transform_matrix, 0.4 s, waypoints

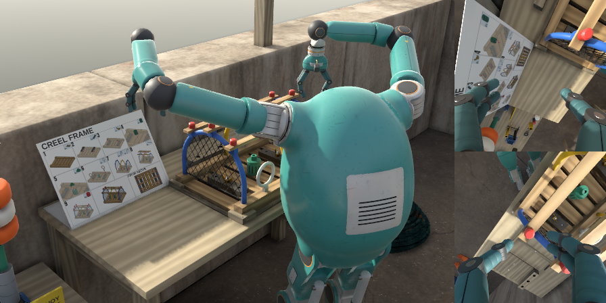R 390 -84 311, 0 0 -100, 31 95 0, 54, tips 0 -37 146, 12 35 147, -12 35 147. L 340 548 335, 0 1 -100, -63 -78 -1, 99, tips 0 59 146, 12 -58 147, -12 -58 147. Base. Camera -1252 739 955, 86 -25 -44, -28 -96 0
right matrix: -0.950 0.314 0.002 0.390 0.314 0.950 0.001 -0.084 -0.001 0.002 -1.000 0.311; gripper: 0.054; thumb: 0.000 -0.037 0.146; index: 0.012 0.035 0.147; middle: -0.012 0.035 0.147
left matrix: 0.776 -0.631 0.002 0.340 -0.631 -0.776 0.011 0.548 -0.005 -0.010 -1.000 0.335; gripper: 0.099; thumb: 0.000 0.059 0.146; index: 0.012 -0.058 0.147; middle: -0.012 -0.058 0.147
base: 0.000 0.000 0.000

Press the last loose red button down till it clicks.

right matrix: -0.949 0.314 -0.002 0.348 0.314 0.949 0.001 -0.181 0.002 0.001 -1.000 0.342; gripper: 0.100; thumb: 0.000 -0.060 0.145; index: 0.012 0.058 0.146; middle: -0.012 0.058 0.146
left matrix: 0.776 -0.631 0.001 0.340 -0.631 -0.775 0.012 0.547 -0.007 -0.010 -1.000 0.335; gripper: 0.100
